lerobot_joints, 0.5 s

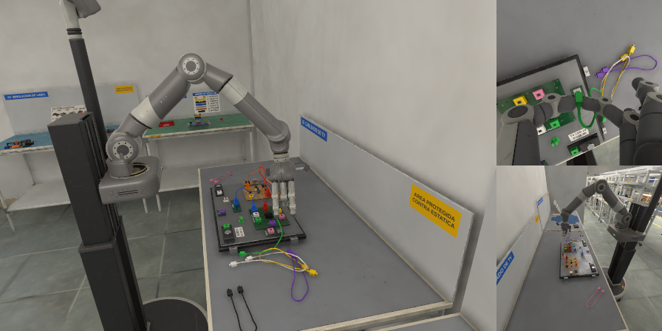R joints -3 43 -20 95 -11 46 89, 641 -175 154, 3 -22 -97, -40 -90 19, 5, tips 0 -16 157, 30 95 176, 0 12 159, -30 95 176. Torso joints 883. Base. Camera 302 -1188 739, 18 92 -36, 98 -21 -6
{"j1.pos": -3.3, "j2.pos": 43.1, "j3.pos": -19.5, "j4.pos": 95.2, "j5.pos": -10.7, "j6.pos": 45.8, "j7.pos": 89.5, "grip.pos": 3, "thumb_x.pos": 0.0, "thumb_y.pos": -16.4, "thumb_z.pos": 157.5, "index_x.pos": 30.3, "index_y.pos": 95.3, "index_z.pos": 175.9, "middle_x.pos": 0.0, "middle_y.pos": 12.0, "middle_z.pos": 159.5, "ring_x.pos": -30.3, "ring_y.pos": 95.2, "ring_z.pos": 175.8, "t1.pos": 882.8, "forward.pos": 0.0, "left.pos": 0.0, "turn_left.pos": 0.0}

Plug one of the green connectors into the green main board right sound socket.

{"j1.pos": -0.6, "j2.pos": 42.7, "j3.pos": -11.1, "j4.pos": 98.7, "j5.pos": -14.6, "j6.pos": 62.0, "j7.pos": 69.1, "grip.pos": 0, "thumb_x.pos": 0.0, "thumb_y.pos": 5.1, "thumb_z.pos": 142.4, "index_x.pos": 30.3, "index_y.pos": 95.1, "index_z.pos": 176.0, "middle_x.pos": 0.0, "middle_y.pos": -22.0, "middle_z.pos": 133.4, "ring_x.pos": -30.3, "ring_y.pos": 95.8, "ring_z.pos": 176.2, "t1.pos": 882.7, "forward.pos": 0.0, "left.pos": 0.0, "turn_left.pos": 0.0}
